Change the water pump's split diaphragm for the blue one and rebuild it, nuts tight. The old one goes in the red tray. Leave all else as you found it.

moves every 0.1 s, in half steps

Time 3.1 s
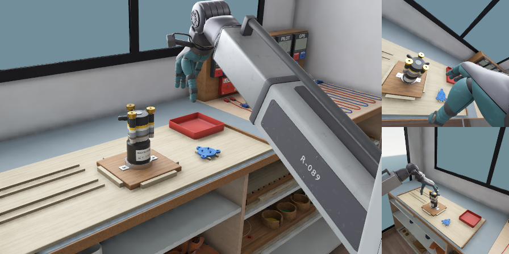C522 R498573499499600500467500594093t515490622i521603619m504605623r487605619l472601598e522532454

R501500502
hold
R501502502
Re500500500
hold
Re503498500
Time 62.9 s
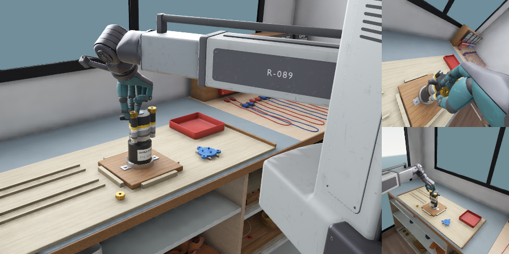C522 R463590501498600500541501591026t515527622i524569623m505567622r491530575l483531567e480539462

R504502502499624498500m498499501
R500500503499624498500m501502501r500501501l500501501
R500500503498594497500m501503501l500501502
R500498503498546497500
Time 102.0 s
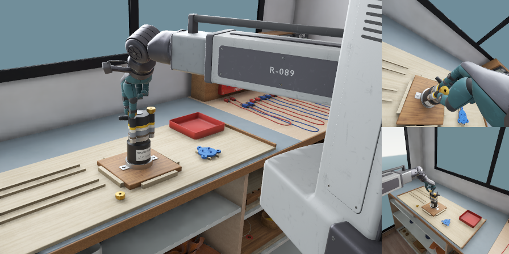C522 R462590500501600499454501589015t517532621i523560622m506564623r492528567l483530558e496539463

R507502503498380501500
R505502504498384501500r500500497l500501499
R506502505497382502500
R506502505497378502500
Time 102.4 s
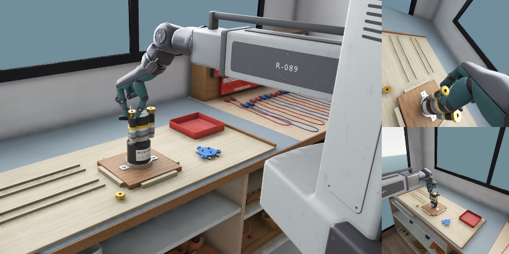C522 R463590500501600500403501523015t516532621i523561623m506564622r492528565l483531557e508539477

R505500506497378502500
R505500506497378502500t497513496r500501498
R503498508496378501500
R502494506497384500500
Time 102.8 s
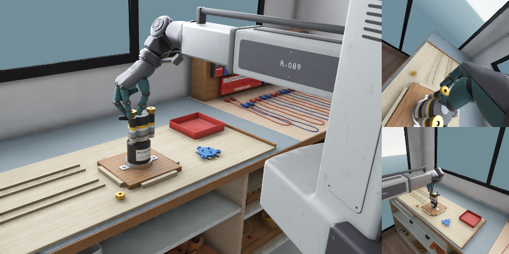C522 R463589500500600501420501440015t515532622i523560622m506565623r492529564l483531556e502539499

R500494507497422500500
R500496507497468500500
R501498504497492500500
hold
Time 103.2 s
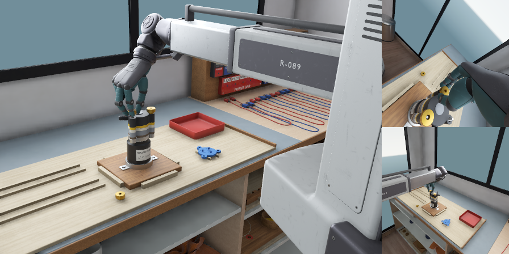C522 R464589500500600501437500422015t514532622i523560622m506565623r492529564l483531556e495538506

hold
R500490503500546500500
R500480503500584500500
R500472500498566501500
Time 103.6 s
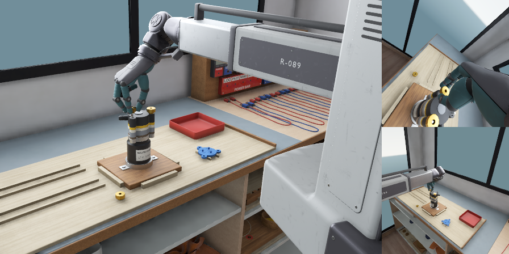C522 R463586500500600500414500449015t513532622i523560622m506565623r492529564l483531556e501536501

R498472497498528501500
R493470483500514500500
R488470467501518502500t501508497i500499500m500493498
R483476446501530502500
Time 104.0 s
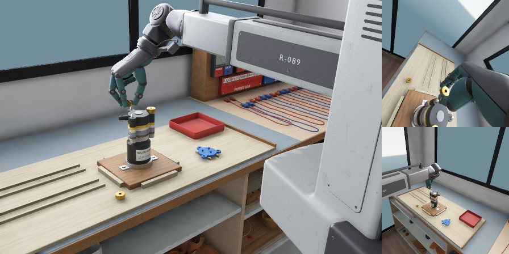C522 R461580495500600500407500462016t513532622i523560622m506565623r492529564l483531556e503532493

R477486430500540500500t501509497
R471502419500550500500t501510497i500498500
R469520419501558502500t501511496i500497499m500492497
R471536422501564502500t501513496i500496499m500491497
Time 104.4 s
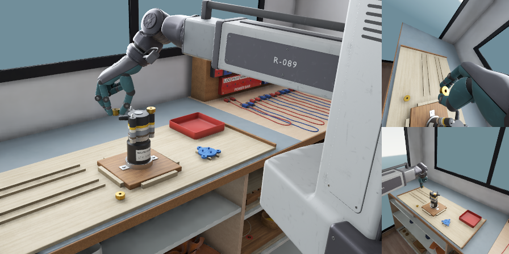C522 R455582478500600500400500500016t514532621i524560622m506565623r492529564l483531556e503532471

R474548430501566502500t501513495
R477560438501568502500t501514495i499495499m499490496
R480568448501570502500
R484576457501570502500t501513496
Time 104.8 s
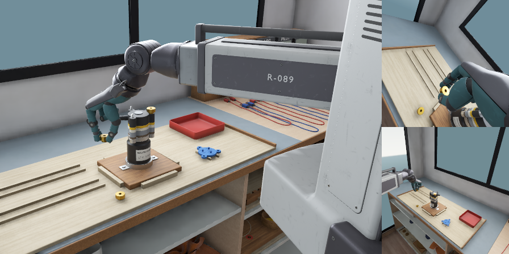C522 R450595465500600500412500548015t514532621i524560622m506565623r492529564l483531556e499542447

R487582465501568502500
R488588474500566500500
R490590480500564500500
R493588487501560502500
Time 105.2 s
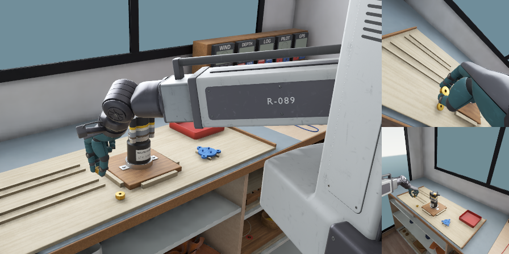C522 R448614459500600500444500583015t514532622i523559622m506565623r492529564l483531556e491557433

R496584491501552502500
R498572494500540500500
R499558498500528500500
R500544500500518500500
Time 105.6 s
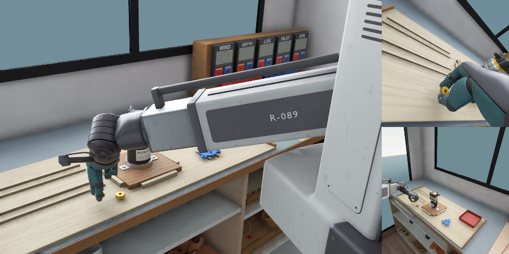C522 R447629458500600501467499595015t514532622i523559622m506565623r492529564l483531556e484570427

R501534502500512500500t501512496i500497499m500492497
R501524502t500509497i500499500
R501516502
R501508502t500509497m500493497
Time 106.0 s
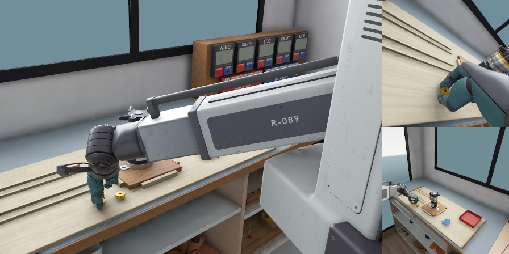C522 R448634458500600501471499596015t515532622i524560622m506565623r492529564l483531556e482575427

R501504502i499497499
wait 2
Rt500511497m500492498
Rt501512496i499496499m500491497
Rt500510497m500493498
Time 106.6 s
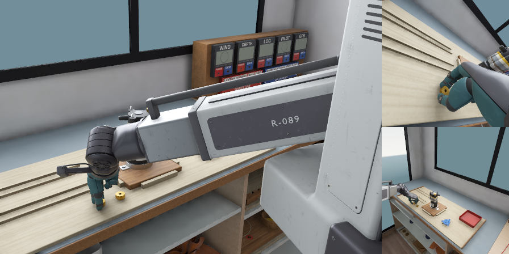C522 R448634458500600501471499596015t515532622i523560622m506565623r492529564l483531556e482575427

Rt500503499i500499500m500498499
Rt500499500i500501500m500501500r500500499
Rr500499500
Rt500499500i500501500m500501500r499500500
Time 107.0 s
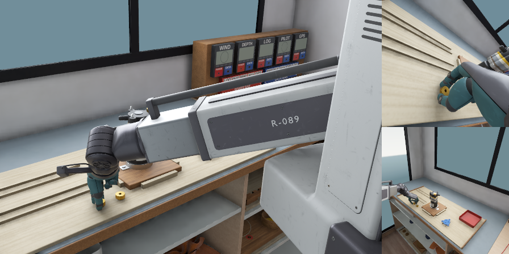C522 R448634458500600501471499596017t515531622i523561622m506566623r492529564l483531556e482575427

R501496502t500498500i500501500r500501500
R501490502t500496500i500503500m500503499r500501500
R502478503498502501500t500494500i500506500m500505499r500500503l500500503
R501466504498504501500i500506500m500504500r500499506l500500505
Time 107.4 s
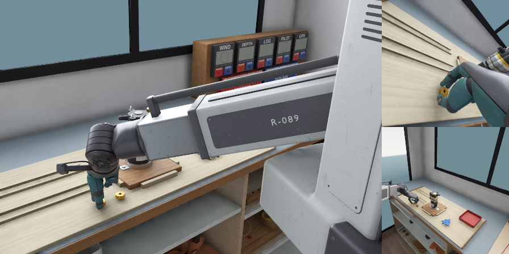C522 R448632458500600500471500596024t515528622i523564622m506569622r492529565l483531557e482574427

R501450504500512500500i500505500r499501510l499501510
R504434505500520500500m500500501l500500506
R506420508500530500500i500502500r499502506l499501507
R509410516500538500500r500502503l500501505
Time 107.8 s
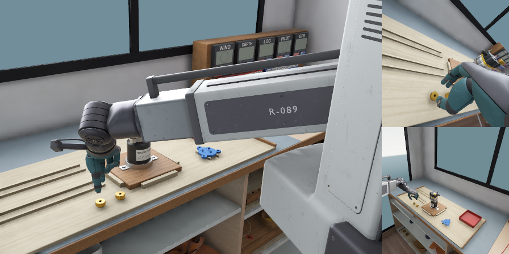C522 R448618458500600500485500599030t515525622i524569622m506571623r491530575l482531566e480563427

R510402525500546500500r500501502l500501505
R515402531500554500500l500501502
R520406542500560500500l500501502
R525412551500562500500
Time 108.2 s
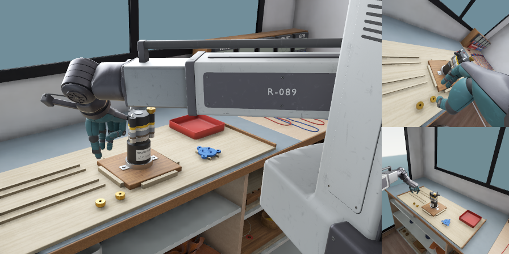C522 R451598464499600500522500598031t515525622i524570622m506571623r492531578l482532570e473546431

R530420562499562498500l500500501
R534430567500562497500
R538442576502564499500
R542452586502564499500
